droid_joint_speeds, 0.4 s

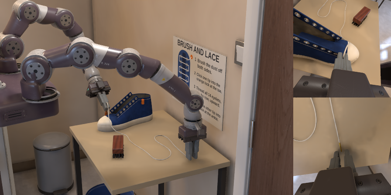R joints 29 73 18 38 0 50 -111, 536 -448 24, 0 0 -100, 99 -13 0, 14. L joints 3 33 61 66 71 54 -156, 424 39 86, -1 -77 -64, -100 2 0, 2. Torso joints 786. Base. Camera -353 -1557 782, 50 80 -35, 85 -53 -1

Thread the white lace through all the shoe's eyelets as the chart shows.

[0.01, 0.05, -0.02, -0.03, 0.01, 0.02, -0.01, 0.85, 0.00, 0.00, 0.00, 0.00, 0.00, 0.00, 0.00, 1.00, 0.000, 0.000, 0.000, 0.000]
